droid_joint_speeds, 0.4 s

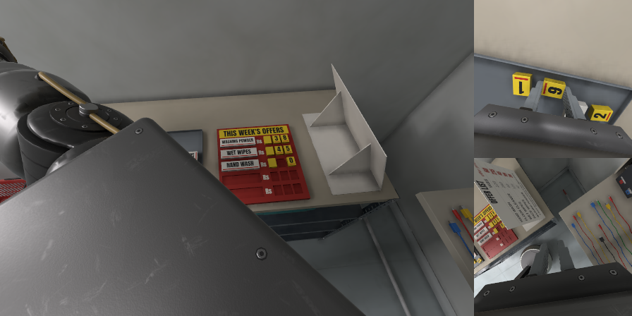R joints -55 147 69 82 -75 26 113, 624 -274 470, 23 19 -96, 47 -88 -6, 20. L joints 57 101 -139 90 -8 6 40, 34 705 23, 0 0 -100, 66 76 0, 39. Torso joints 838. Base. Head 44 58. Camera 100 48 720, 38 37 -85, 70 -72 0

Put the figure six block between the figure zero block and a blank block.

[0.00, 0.00, 0.00, 0.00, 0.00, 0.00, 0.00, 0.82, -0.26, 0.23, 0.56, 0.28, -0.32, -0.09, -0.08, 0.72, 0.000, 0.000, 0.000, 0.000, 0.00, 0.00]
